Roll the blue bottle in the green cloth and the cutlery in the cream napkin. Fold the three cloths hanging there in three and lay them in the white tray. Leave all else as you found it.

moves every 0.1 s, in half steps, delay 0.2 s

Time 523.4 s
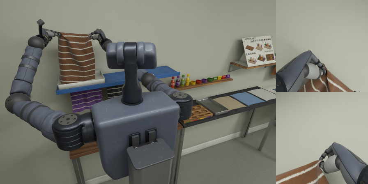C527 R421541544410513542530448580000t516540623i517554624m506545563r490543556l478542551e518599487 L378534521547515587581531450000t514460625i517449626m506455563r489457556l478458551e371592409

R493510521497506499500 L490514521500502500500
R491516527 L488520526
R491520527497504499500 L488522526
R492522524 L491520522
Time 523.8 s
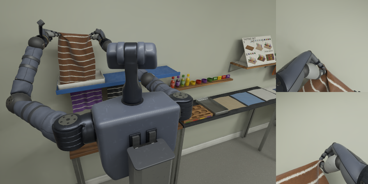C527 R421541545410513543530449580000t516540623i517554624m506545563r490543556l478542551e516598487 L378535522547515587581531450000t514460625i517449626m506455563r489457556l478458551e372592410

R493520521 L494518519
R494520519498502501500 L493520517
R494520519497504499500 L493522517
R494522519 L491522518
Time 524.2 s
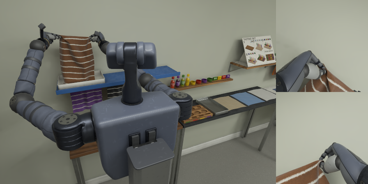C527 R418546552412514544532450580000t516540623i517554624m506545563r490543556l478542551e514599486 L375540528548515586581531450000t514460625i517449626m506455563r489457556l478458551e373594412

R492524520500502500500 L491522518
R493526521498502501500e493498499 L493524517
R495524521497502499500 L493522517
R495522518 L493522517
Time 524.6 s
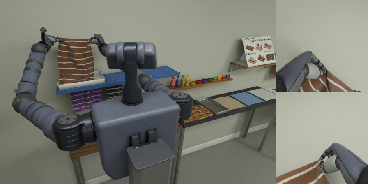C527 R417551555412515546533450580000t516540623i517554624m506545563r490543556l478542551e512600485 L373544531548515586581531450000t514460625i517449626m506455563r489457556l478458551e375595414

R495522518500502500500e493496499 L495522516
R494522519e498488501 L493524517
R494522519e501486502 L493522517
R494524519e502490499 L493522517
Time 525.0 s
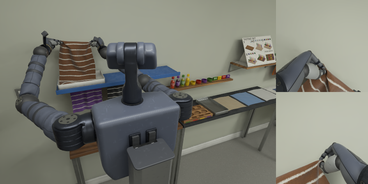C527 R415557560413516547534451580000t516540623i517554624m506545563r490543556l478542551e511599484 L372550536548515586581531450000t514460625i517449626m506455563r489457556l478458551e376597416

R494524519e500488500 L493524517
R495524518e497490499 L492526515
R495524518 L494524514
R493524517e491488495 L494522514e505504506
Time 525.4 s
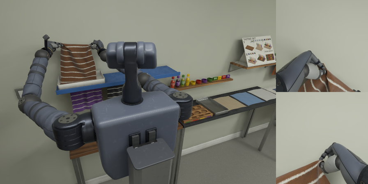C527 R413562565413516547535451580000t516540623i517554624m506545563r490543556l478542551e510596484 L370556540548515586581531450000t514460625i517449626m506455563r489457556l478458551e377599418

R493526517e491484495 L492524515e504498507
R497516513e494488496 L495516512e504500504
R499510507e495492498 L496510506
R502504504e499498498
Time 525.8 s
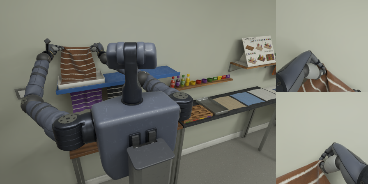C527 R412567568413516547535451580000t516540623i517554624m506545563r490543556l478542551e508594483 L369561543548515586581531450000t514460625i517449626m506455563r489457556l478458551e379599420

R503502501
hold
L500500500
hold
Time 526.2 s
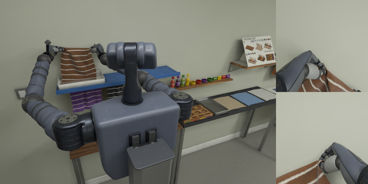C527 R411569570413516547535451580000t516540623i517554624m506545563r490543556l478542551e508593483 L368563544548515586581531450000t514460625i517449626m506455563r489457556l478458551e379600420

R502502499 L501502497
R502504495499498498500 L500504491496500502500
R504506489500496496500 L502508486493500504500
R505510484499496494500 L505510482492500506500
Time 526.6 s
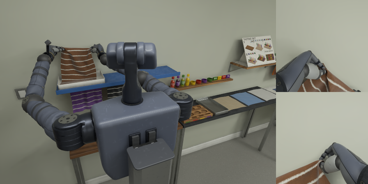C527 R411569569413516547535451580000t516540623i517554624m506545563r490543556l478542551e508594483 L369563544548515586581531450000t514460625i517449626m506455563r489457556l478458551e379600420

R508514480499496494500 L505514479492500506500
R508514480499496494500 L507512479494500505500
R506514481499496494500 L505514479496502504500
R504516480 L505516479496502504500
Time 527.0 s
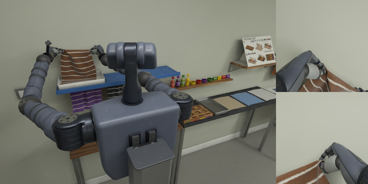C527 R412572566413520545530450581000t516540623i517554624m506545563r490543556l478542551e513596486 L369566541547522585580531448000t514460625i517449626m506455563r489457556l478458551e377601417

R504516480500496496500 L505514479495502503500
R505514479500496496500 L505512479495502503500
R506514481500496496500 L507514479494500505500
R506516481499496494500 L508516480494500505500
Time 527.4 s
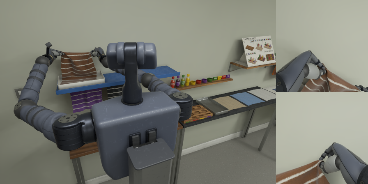C527 R413575562412523542526450582000t516540623i517554624m506545563r490543556l478542551e518598488 L370569537547526584578532446000t514460625i517449626m506455563r489457556l478458551e374603413

R506516481 L506514481496502504500
R506514481500498496500e519502506 L506516481496502504500
R506516481500498496500e519502506 L505516479496502504500
R505514479500496496500 L505516479496502504500
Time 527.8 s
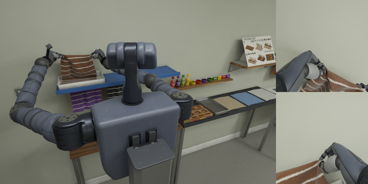C527 R414578558412526540523449583000t516540623i517554624m506545563r490543556l478542551e522601489 L371572533546531583577532445000t514460625i517449626m506455563r489457556l478458551e371604408

R504518480500496496500 L505516479496500504500
R505516484500496496500 L506516481496500504500
R505516482500496496500 L505516482493502504500
R506516481500498496500 L505516482493502504500
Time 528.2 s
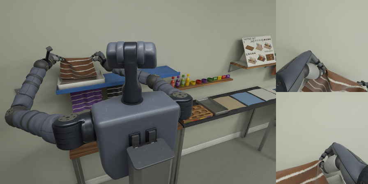C527 R415582553412529538519448583000t516540623i517554624m506545563r490543556l478542551e526602490 L373576528546536581575533443000t514460625i517449626m506455563r489457556l478458551e369606404

R506518481500498496500 L506516481496502504500
R505516482500496496500 L506516481496502504500
R505516482 L507516483496502504500
R507518483498498496500 L505518484496500504500
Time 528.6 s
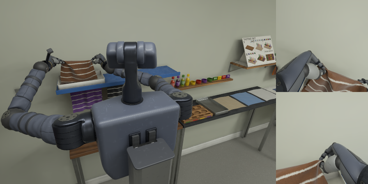C527 R416586549413532537516448584000t516540623i517554624m506545563r490543556l478542551e530604491 L374580524545541579574533441000t514460625i517449626m506455563r489457556l478458551e368607400

R505518484500498496500e517500503 L505518484496500504500
R505518482500496496500 L506516481
R505516484 L506518481497502504500
R505518484500498496500 L507518483496502504500
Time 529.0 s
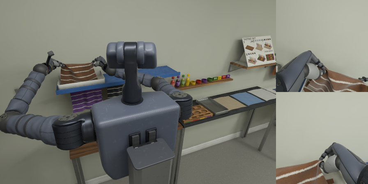C527 R417590546413535535512448584000t516540623i517554624m506545563r490543556l478542551e533605491 L375584520544545578572533440000t514460625i517449626m506455563r489457556l478458551e366608396

R505518482500498496500 L505518484496502504500
R507518483500496496500 L505518484496502504500
R506516486 L506516486
R504512489 L505512488496500502500
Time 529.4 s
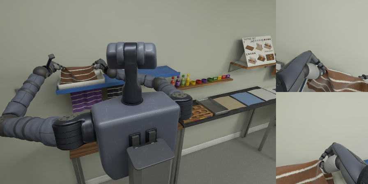C527 R418594542413537533510447584000t516540623i517554624m506545563r490543556l478542551e535607491 L376588517544547576571534438000t514459625i517449626m506455563r489457556l478458551e365609392

R502508495 L502506495
R501502497 L501502497
hold
hold
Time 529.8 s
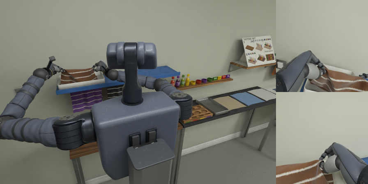C527 R419597539413538532508447585000t516540623i517554624m506545563r490543556l478542551e537609491 L377591514543550575570534437000t514459625i517449626m506455563r489457556l478458551e364609390

hold
hold
hold
L501500502
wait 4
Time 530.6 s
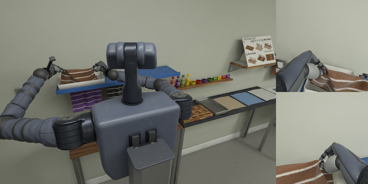C527 R419597539413538532508447585000t516540623i517554624m506545563r490543556l478542551e537609491 L377591514543550575570534437000t514459625i517449626m506455563r489457556l478458551e364609390

hold
R499502503501500497500 L499502503499500503500e499492503
R498506505500500496500 L497508508
R497508508499502494500 L495512513498500505500
R498508510499502494500 L495516518496502506500
R499508512497502495500 L495514521496502506500
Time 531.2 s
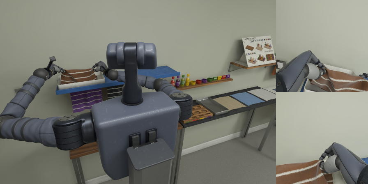C527 R419598540414540532507447584000t516540623i517554624m506545563r490543556l478542551e537608491 L376592515542551575570534437000t514459625i517449626m506455563r489457556l478458551e364609390

R499510512497502495500 L495514521
R496508511 L495512521497500504500
R496506511500500496500 L494514519497500504500
R499506512e496486502 L495512521497500504500
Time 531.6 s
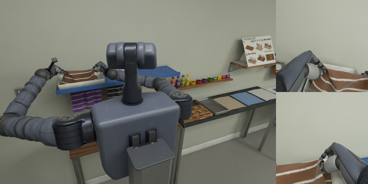C527 R419600542416544533506448585000t516540623i517554624m506545563r490543556l478542551e536607491 L375595519541554573568536435000t513459624i517449626m506455563r489457556l478458551e366609394

R499506512498502496500e496492500 L495512521497500504500
R499506512498502496500e493498499 L495510521497500504500
R498508510e497496499 L495512522498500505500
R498506510500502496500e497492499 L495512522498500505500
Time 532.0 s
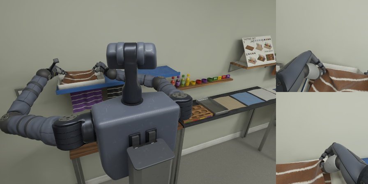C527 R418602545417546533505448585000t516540623i517554624m506545563r490543556l478542551e534605491 L374598523540557572567536435000t513459624i517449626m506455563r489457556l478458551e367609398

R497506513 L495510521
R497508513498502496500 L495510521497500504500
R499508512498500496500 L495510521497500504500
R500506513500500496500 L495510521497502504500
